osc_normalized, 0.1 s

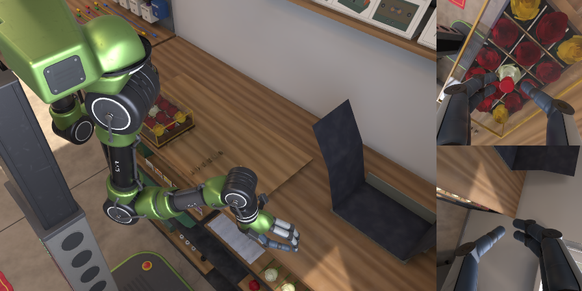R 280 -536 247, 42 -66 -62, 33 -52 79, 13, tips 0 -15 146, 12 14 146, -12 14 147. L 457 337 118, -8 -5 -100, 83 54 -9, 41, tips 0 29 145, 12 -29 146, -12 -30 147. Base. Camera -203 -835 1164, 46 53 -71, 74 -68 -3

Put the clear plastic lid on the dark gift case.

[0.000, 0.000, 0.000, 0.000, 0.000, 0.000, 0.81, 0.000, 0.000, 0.000, 0.000, 0.000, 0.000, 0.000, 0.000, 0.000, 0.000, 0.000, 0.000, 0.000, 0.000, 0.000, 0.24, 0.000, 0.014, -0.002, 0.000, 0.000, 0.000, 0.000, 0.000, 0.000, 0.000, 0.000, 0.000]
